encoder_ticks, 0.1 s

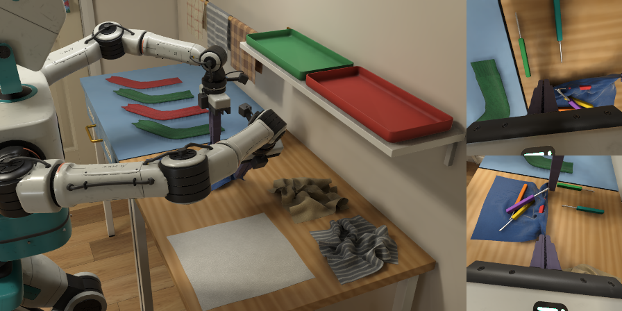R joints 97 28 -102 66 -49 64 -62, 580 -50 820, -1 60 -80, 100 1 0, 2. L joints 106 17 -111 62 -68 83 40, 582 137 812, 0 -1 -100, 0 -100 1, 2. Torso joints 198. Base. Camera 96 -1138 1554, 34 80 -50, 92 -39 0
3149,2369,891,2804,1493,2781,1340,2,3254,2247,781,2748,1270,2995,2499,2,198,0,0,2048

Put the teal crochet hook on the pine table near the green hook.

3149,2374,892,2797,1492,2790,1333,0,3255,2248,779,2750,1268,2996,2499,0,198,0,0,2048
